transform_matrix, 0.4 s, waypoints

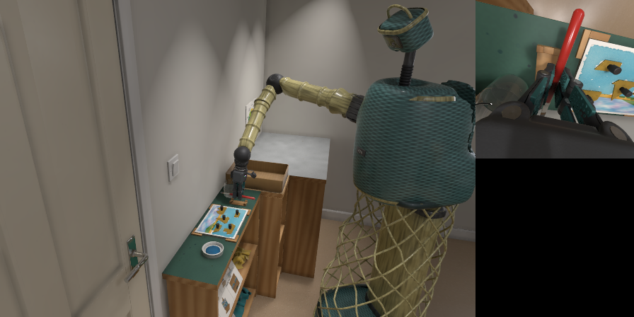R 635 -393 62, 9 2 -100, 59 81 7, 12. Camera 1033 1161 944, -23 -89 -38, -97 24 1
matrix: -0.806 0.585 0.091 0.635 0.589 0.808 0.021 -0.393 -0.061 0.071 -0.996 0.062; gripper: 0.012

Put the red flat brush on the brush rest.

matrix: -0.867 0.496 0.048 0.631 0.495 0.868 -0.037 -0.409 -0.060 -0.009 -0.998 0.045; gripper: 0.000
